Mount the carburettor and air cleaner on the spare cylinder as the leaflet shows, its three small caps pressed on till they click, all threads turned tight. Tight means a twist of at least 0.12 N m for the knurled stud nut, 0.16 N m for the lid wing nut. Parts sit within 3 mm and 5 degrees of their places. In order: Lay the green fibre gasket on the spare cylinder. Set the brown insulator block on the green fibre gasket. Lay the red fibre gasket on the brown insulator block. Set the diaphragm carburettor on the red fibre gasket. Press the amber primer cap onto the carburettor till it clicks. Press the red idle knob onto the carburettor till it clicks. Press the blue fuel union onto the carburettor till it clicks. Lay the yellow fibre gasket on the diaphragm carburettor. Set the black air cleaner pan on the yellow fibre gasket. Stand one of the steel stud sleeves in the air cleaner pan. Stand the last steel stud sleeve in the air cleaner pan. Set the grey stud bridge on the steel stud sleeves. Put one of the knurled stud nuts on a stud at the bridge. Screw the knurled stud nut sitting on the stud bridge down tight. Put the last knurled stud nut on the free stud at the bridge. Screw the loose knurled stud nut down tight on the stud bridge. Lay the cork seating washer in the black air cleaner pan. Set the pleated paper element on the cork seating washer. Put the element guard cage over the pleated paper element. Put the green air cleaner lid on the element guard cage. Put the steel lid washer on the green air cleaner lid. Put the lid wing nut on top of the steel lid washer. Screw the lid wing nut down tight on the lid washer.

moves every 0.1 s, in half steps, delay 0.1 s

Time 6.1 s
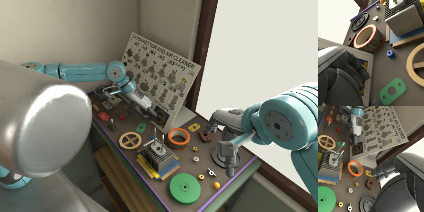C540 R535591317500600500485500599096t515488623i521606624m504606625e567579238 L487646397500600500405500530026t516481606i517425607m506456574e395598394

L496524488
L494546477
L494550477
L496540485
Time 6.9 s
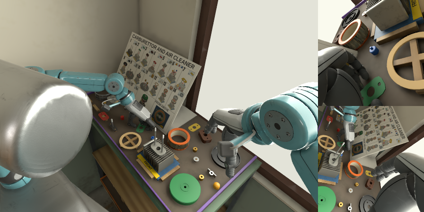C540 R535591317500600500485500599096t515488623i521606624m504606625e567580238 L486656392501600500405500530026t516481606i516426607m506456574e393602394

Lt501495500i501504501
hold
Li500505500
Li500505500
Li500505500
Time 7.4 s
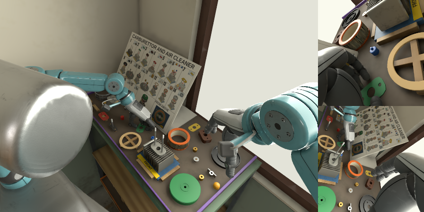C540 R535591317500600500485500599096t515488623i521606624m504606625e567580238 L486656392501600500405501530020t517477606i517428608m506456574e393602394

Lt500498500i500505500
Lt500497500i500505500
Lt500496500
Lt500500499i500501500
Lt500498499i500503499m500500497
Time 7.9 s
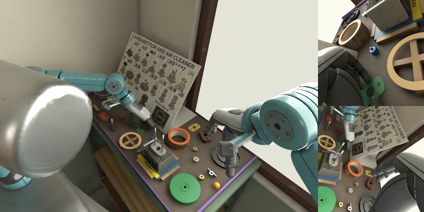C540 R535591317500600500485500599096t515488623i521606624m504606625e567580238 L486656392501600500405501530016t517475607i517433608m506456574e393602394

hold
Lt501497499i501504499m500500497
Lm500500497
Lt500497499m500500497
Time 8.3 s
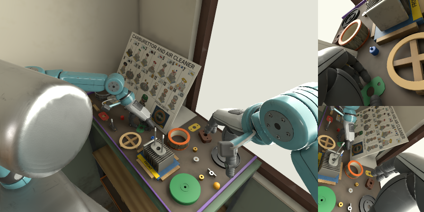C540 R535591317500600500485500599096t515488623i521606624m504606625e567580238 L486656392501600500405501530016t517475607i517432608m506456572e393602394

Lm500500497
Lm500500497
Rt500502501i500498501m500497500 L498498500
Rt500508501i500492501m500492500 L498476500500494502500m500500497
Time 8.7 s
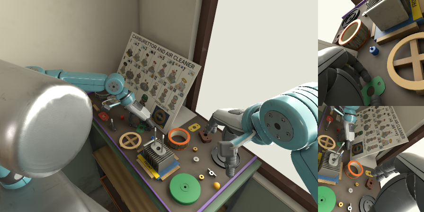C540 R535591317500600500485500599096t515488623i521606624m504606625e567580238 L486656392501600500405501530016t517475607i518432608m506456568e393602394

Rt500511501i500489501m500488500 L500444500500488500500
Rt500512500i500487500m500488500 L503414495500478500500
Rt500512500i500489500m500488500 L506396489500466500500e494438499
Rt500505500i500498500m500498500 L510390476500458500500e497424494
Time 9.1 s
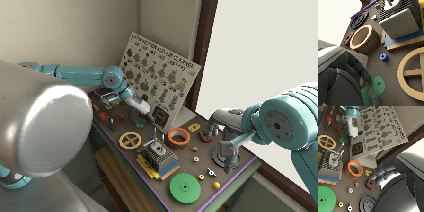C540 R535591318500600500485500599080t515499624i521594626m504595625e567580238 L486645392500600500402500521016t517475607i518433608m506456565e392597394

Rt500517500i500490500m500494500 L516394463500454500500e509420491
Rt500503500i500497500m500497500 L525406441500450500500
Rt500511500i500493500m500495500 L534424424498448500500
Rt500495500i500502500m500499500 L542448408498452500500
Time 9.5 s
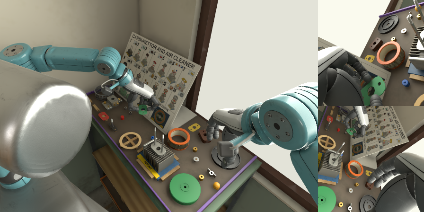C540 R535591317500600500485500599059t515512624i521584626m504588625e567580238 L490623383500600501401500487016t517475607i518433608m506456565e394580392

L545468400500458500500
L545482400500462498500
L542492408500466498500e584452454
L530504433500468498500e574466456
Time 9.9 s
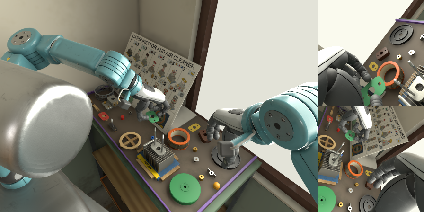C540 R535591317500600500485500599063t515508625i521586626m504586625e567580238 L499614363500600501410500456016t517475607i518433608m506456565e411567385

L519514456500468498500e553478465
L509512478498480498500e531490479
Le511500494
hold
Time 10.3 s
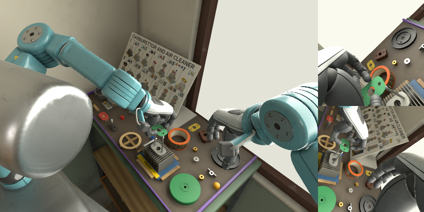C540 R535591317500600500485500599063t515508624i521586626m504586625e567580238 L504616352501600501421501438016t517475607i518433608m506456565e423562378

L498500500500500500500
hold
hold
L500502502500500502500
L500506502502498502500
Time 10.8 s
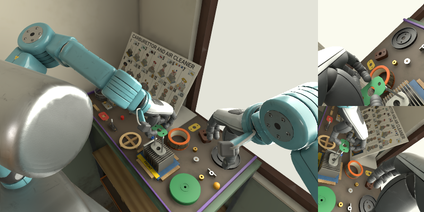C540 R535591318500600500485500599063t515508624i521586626m504586625e567580238 L504616352501600500422501438016t517475607i518433608m506456565e423562378

L500508500
L500508500
L500510500
L500510500
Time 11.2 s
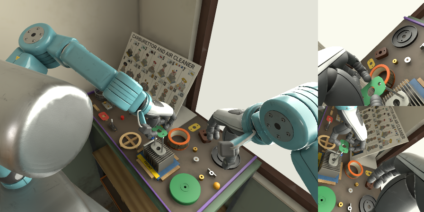C540 R535591317500600500485500599063t515508624i521586626m504586625e567580238 L504617353500600502422501437016t517475607i518433608m506456565e424562378

hold
hold
hold
L500514500
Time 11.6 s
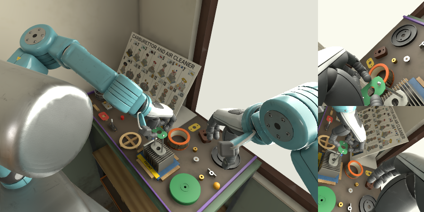C540 R535591317500600500485500599063t515508624i521586626m504586625e567580238 L504619353500600502422501437016t517475607i518433608m506456565e424563378

L500528500
L500538500
L500546500
L500548498
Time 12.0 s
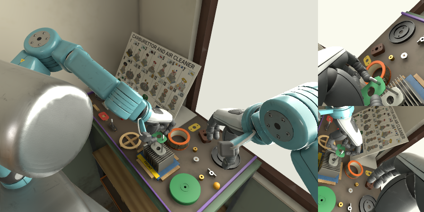C540 R535591318500600500485500599063t515508624i521586626m504586625e567580238 L504625353500600502422501437016t517475607i518433608m506456565e425565379

L500546500
L500536500
L500526500
L500514500
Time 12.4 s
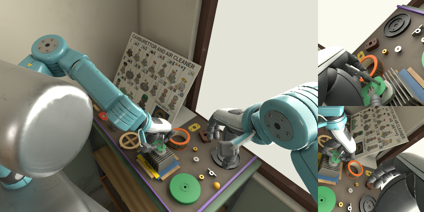C540 R535591318500600500485500599063t515508624i521586626m504586625e567580238 L504634353500600501422501437016t517475607i518433608m506456565e427570380

hold
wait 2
Lt500499499i500502499
Lt500501500i500501500
Li500499500
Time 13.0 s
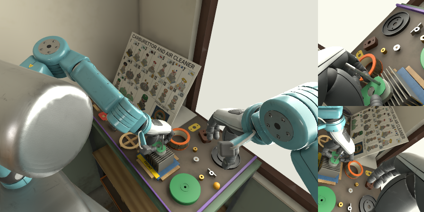C540 R535591318500600500485500599063t515508624i521586626m504586625e567580238 L504635352500600501422501437016t517475607i517432608m506456565e427571380

Lt500502500i500498500
Lt500503500i500496500
Lt499505500i499493500m500500504
Lm500500506
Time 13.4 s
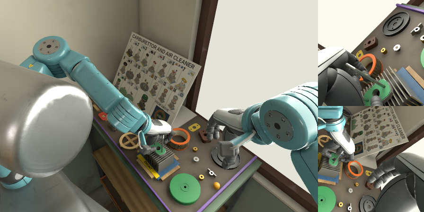C540 R535591318500600500485500599063t515508624i521586626m504586625e567580238 L504635353500600501422501437020t517478607i517430608m506456565e427571380

Lm500500506
Lm500500505
Lm500500504
R504510514 L500486500
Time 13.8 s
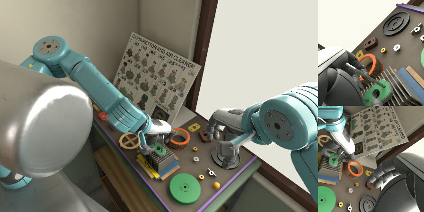C540 R535591318500600500485500599063t515508624i521586626m504586625e567580238 L504635353500600501422501437025t516481607i517425608m506456572e427571380

R510526537500498498500 L500460500e491474493
R518544562501498494500 L498440502500508500500
R525560581503498493500e507502545 L495432507500524500500
R527570593503496493500e506502554 L483430523498542500500
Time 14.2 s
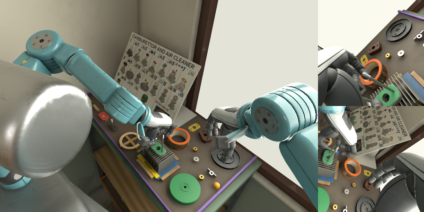C540 R538598327502600500484500599064t515508624i521586626m504586625e568580242 L503626353500600502419501441025t516481607i517425608m506456574e425567380

R530572599503496491500 L467428548498556502500
R530574601503498491500 L452428568500560502500
R530574601503498491500 L444432580500556500500
R530574599503498491500 L440438582498550500500
